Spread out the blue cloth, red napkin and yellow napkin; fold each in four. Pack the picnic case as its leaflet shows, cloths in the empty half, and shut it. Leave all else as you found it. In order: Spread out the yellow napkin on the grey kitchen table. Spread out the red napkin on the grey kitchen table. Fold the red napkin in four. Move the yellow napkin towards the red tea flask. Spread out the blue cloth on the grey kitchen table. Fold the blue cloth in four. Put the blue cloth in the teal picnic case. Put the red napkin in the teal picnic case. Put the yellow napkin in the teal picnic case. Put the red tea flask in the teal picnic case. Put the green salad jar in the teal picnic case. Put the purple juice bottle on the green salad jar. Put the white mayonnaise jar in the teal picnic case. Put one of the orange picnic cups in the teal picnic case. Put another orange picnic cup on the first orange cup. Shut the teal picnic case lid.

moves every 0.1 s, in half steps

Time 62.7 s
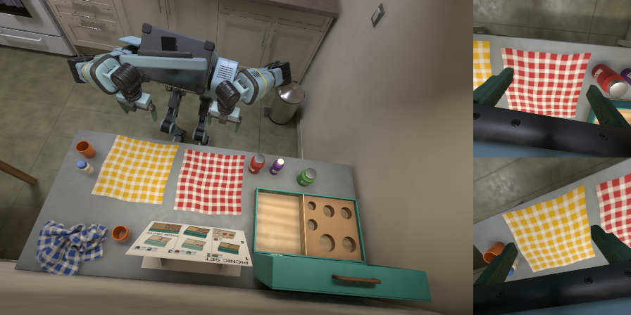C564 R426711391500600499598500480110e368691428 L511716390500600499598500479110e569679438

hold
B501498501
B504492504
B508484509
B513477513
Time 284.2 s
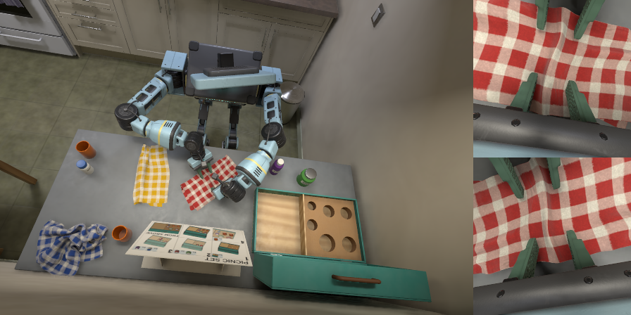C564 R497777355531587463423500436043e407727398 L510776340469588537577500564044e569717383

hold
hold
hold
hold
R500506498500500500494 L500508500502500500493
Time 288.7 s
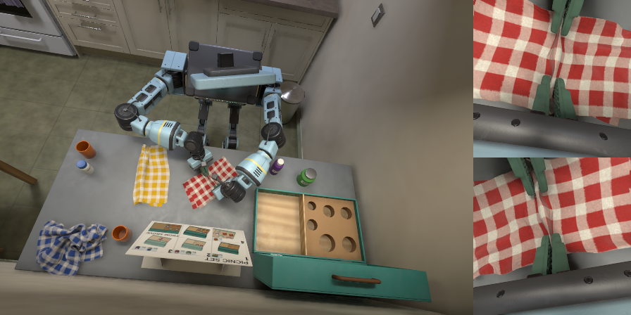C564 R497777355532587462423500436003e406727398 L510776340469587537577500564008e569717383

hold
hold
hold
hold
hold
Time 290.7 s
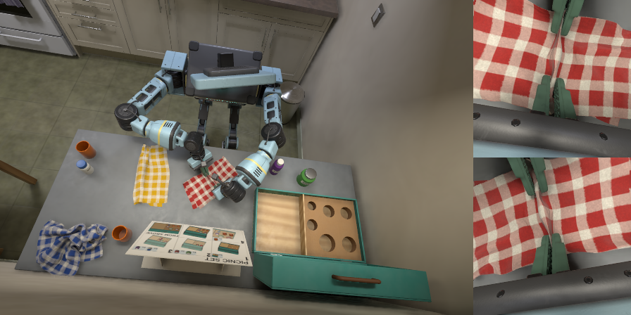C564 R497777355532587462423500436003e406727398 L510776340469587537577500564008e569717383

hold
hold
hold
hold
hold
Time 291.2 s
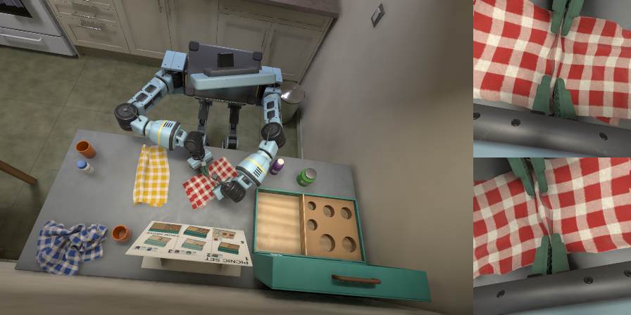C564 R497777355532587462423500436003e406727398 L510776340469587537577500564008e569717383

hold
hold
hold
hold
hold
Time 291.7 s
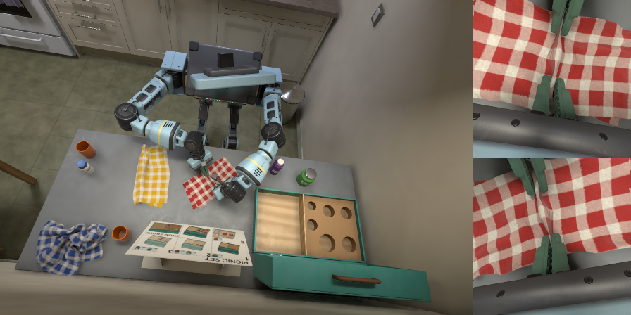C564 R497777355532587462423500436003e406727398 L510776340469587537577500564008e569717383

hold
hold
hold
hold
hold
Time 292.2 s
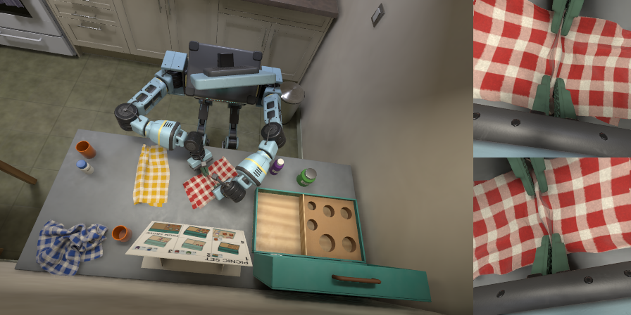C564 R497777355532587462423500436003e406727398 L510776340469587537577500564008e569717383

hold
hold
hold
R500492500 L500494500
R500478500 L500480500
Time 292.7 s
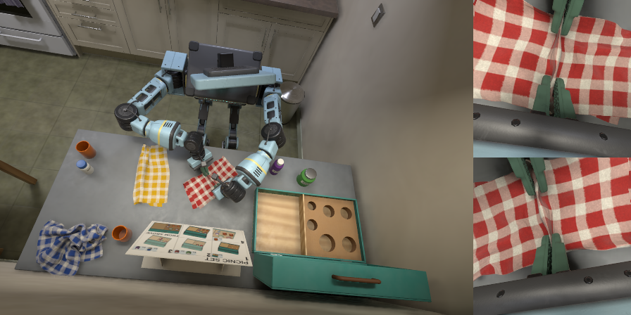C564 R497775355531587463423500436003e406727398 L510775340469587537577500564007e569717383

R500462498 L500464500
R500456500 L500456500
R500458500 L500458498
R500466500 L500468498
R500480500 L500480500
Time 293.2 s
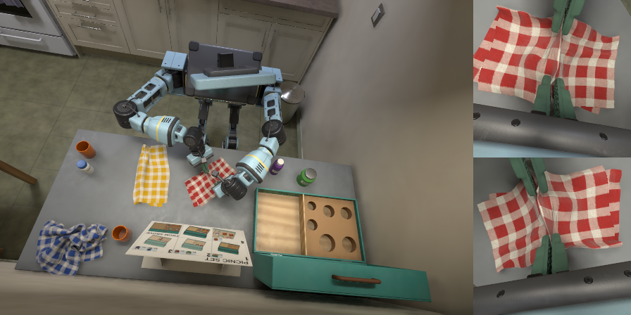C564 R497765355531587463423500436003e407722399 L510765340469587537577500564007e569713384

hold
hold
hold
R500496500 L500496498498500502500
R500490500498500502500 L500490498
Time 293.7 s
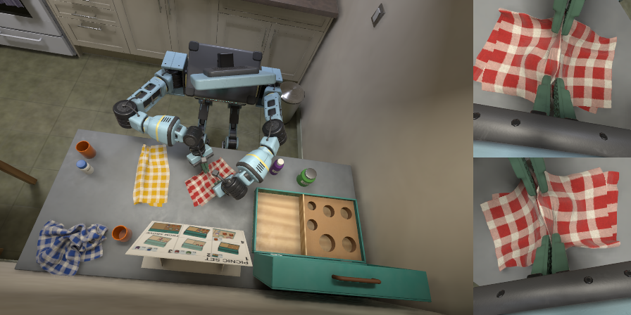C564 R497765355531587463423500436003e407722399 L510764340468587537577501564007e569712384

R500480500496500503500e502480502 L500480500496500503500
R500470500497500505500 L500472500497500505500e507478507
R500458500495500507500 L502460500495500507500
R500448500493500507500 L500448500493500507500
R500444500492500510500 L500444500492500510500
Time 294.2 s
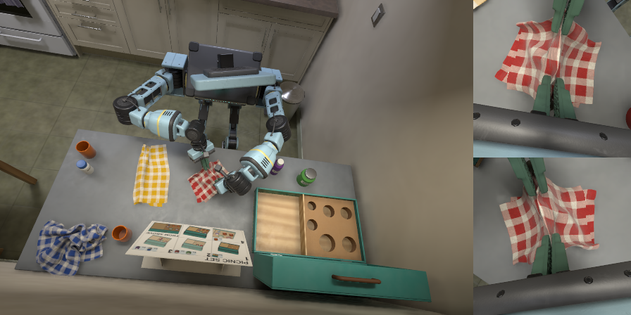C564 R497755355526587458423493436003e409715399 L510754340464587533576508564007e572706386

R500440500490500512500 L500440498490500512500
R500438500488500514500 L502440498488500512500
R499440496488500514500 L502442498488500514500
R499450486488496514500 L502450489488496514500
R501462473490490512500 L504460479490492512500
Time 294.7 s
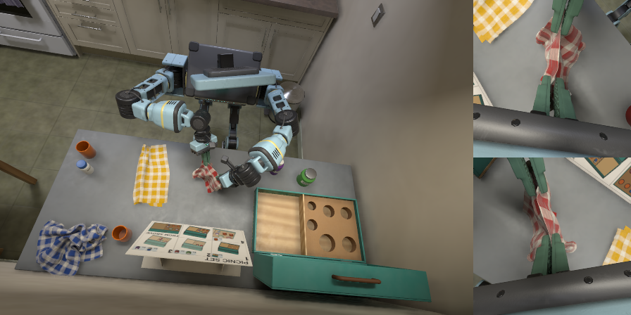C564 R497740353516585450427476436003e414705400 L510739339452585523573524564007e579700389

R502476457490484510500 L510476468492486510500
R502488445491478508500e507500497 L512488457491480508500
R501496439491476508500 L513494451491476508500
R501496439491476508500 L513496449491474508500
R503498438491476506500 L513498451491476506500e507498503
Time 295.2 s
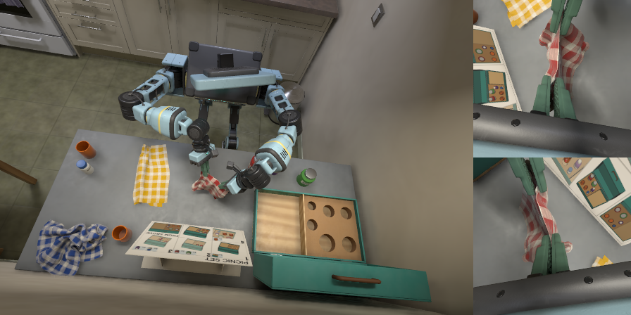C564 R498737338520582447443466425003e417705398 L513736327443582506557534575007e583700389

R502500436491476506500 L513500451491476506500e505496503
R502502436491476506500 L511500451491476506500
R503500438491476506500 L513500451491476506500
R503500438491476504500 L513500451489476504500
R503500438489476504500 L511500451489476504500
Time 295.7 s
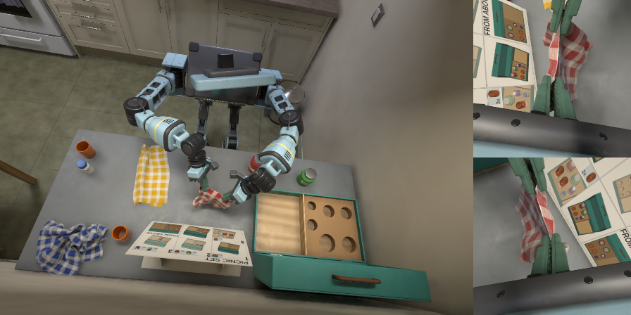C564 R499737321529579446463457418003e421710395 L516736314440579486538543582007e584700389

R503500438489476504500 L511500451489476504500
R505500438489478504500 L513502451491476504500
R505500438490478502500 L513500451488476502500
R505502438490478502500 L511500453488476502500e501508496
R503500440490478502500 L510500455488476502500
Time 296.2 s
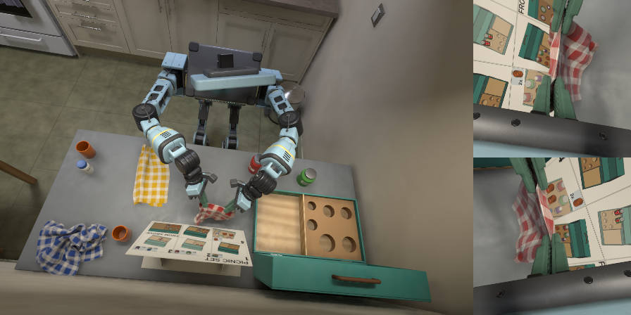C564 R500737304538575446482448416003e430715392 L519736301443574466518552583007e584701389

R504500446490480502500 L510500457490478502500
R502500455492484500500 L508500466492482500500
R500502465494488499500 L505500473494486499500
R499500476496492501500 L505498481496490501500
R499498486496494501500 L504500489498494500500
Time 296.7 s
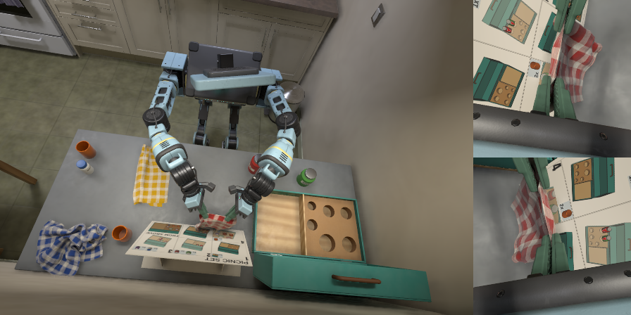C564 R501737295544572447494443418002e440718389 L520736293447572454506557582007e582702388

R499498494
L502500500
hold
hold
hold
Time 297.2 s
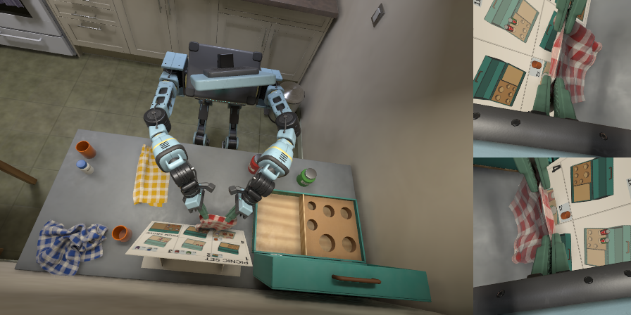C564 R501737294545571446494442418003e441718389 L520736293448571454506557582007e582702388

hold
hold
R496502503 L501504504
R495506507 L500508508
R492514512 L499514514e521500504
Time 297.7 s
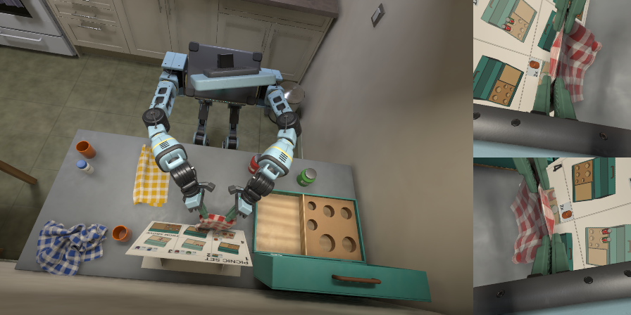C564 R501738295545571446494442419003e440718389 L520737294448571454506557582007e582702388

R491520518 L495518519e527502505
R488528525 L493528526e530500507
R487532529 L494532532e532498506
R490536532504502499500 L495536536502502500500
R493536536506502499500 L497536535504500499500
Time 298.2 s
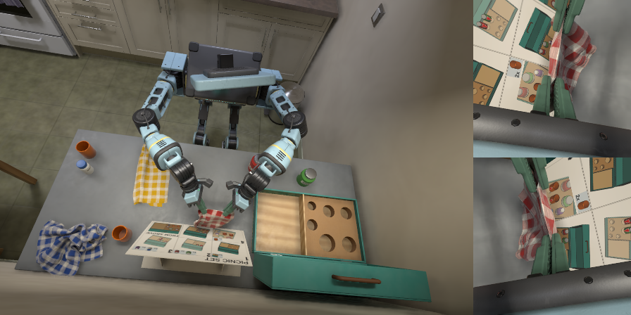C564 R499745302545572447494443418002e429722390 L518745301447572454506557582007e590702389

R497536535508500500500 L501536536508500499500e523500506
R498536535510500500500 L503536536510500498500e522510500
R501538536510502500500 L505538536510502498500
R501540536512502498500 L503540538512502500500
R499538537512500498500 L503538538512500500500e521510502
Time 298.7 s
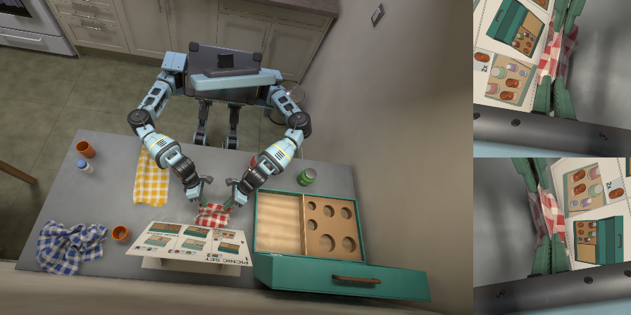C564 R500755311545576453493450413002e422726392 L519754310448575460506550587007e595703390

R499536537510500500500 L503538538510500498500e523514502
R501536536510502500500 L504536540510500498500
R501536538512502500500e483506505 L505536540512500498500
R500534541512500500500 L504534540510502498500
R500532541510500500500 L504532542510502498500
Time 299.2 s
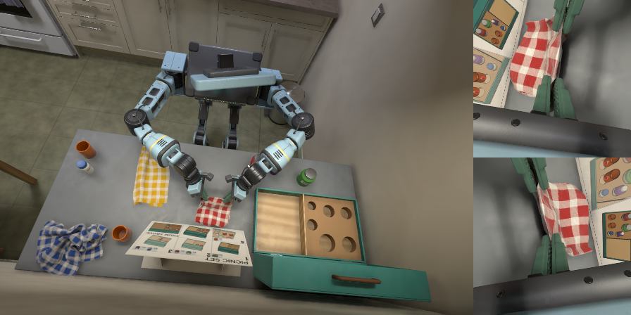C564 R500765321546580460494458409002e417728393 L519764320449579467507542590007e600705391

R500532541510502498500 L504530544510500500500e519510503
R502530542510502498500 L504532544510500498500e521516502
R502532542510500500500 L504532542510500498500
R499532539510500500500 L504530540510502498500
R500526535510500500500 L503526536508502499500
